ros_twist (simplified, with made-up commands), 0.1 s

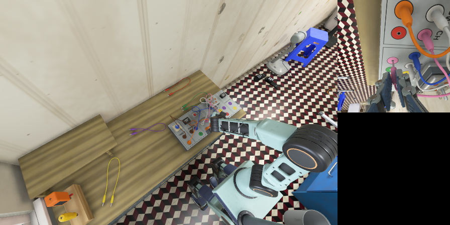R 381 -150 94, 17 -62 -77, 93 36 -9, 11. Base. Camera 248 396 952, 36 -30 -88, -58 -81 4

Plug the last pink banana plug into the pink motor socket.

twist: {linear: {x: 0.001, y: -0.011, z: -0.015}, angular: {x: 0.00, y: 0.00, z: 0.00}}
gripper: {position: 0.000}
cmd_vel: {linear: {x: 0.000, y: 0.000}, angular: {z: 0.00}}
